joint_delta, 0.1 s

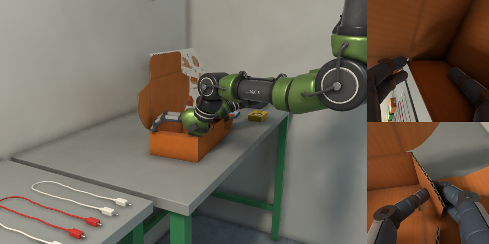R joints -8 -6 82 65 -38 34, 585 -105 37, 83 1 -55, 2 -100 1, 0, tips 0 -5 143, 12 7 147, -12 12 148. L joints -16 -6 94 -4 -65 34, 570 140 61, 87 15 -47, -42 -26 -87, 61, tips 0 40 146, 12 -38 146, -12 -37 146. Torso joints 710. Base. Camera 39 954 387, 47 -84 -28, -87 -49 -1

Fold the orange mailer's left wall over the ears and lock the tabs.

R503500458581518419500t500517491i500485493m500481491 L501484503502540530463t500475494i500521496m500520496 T498 B500500500
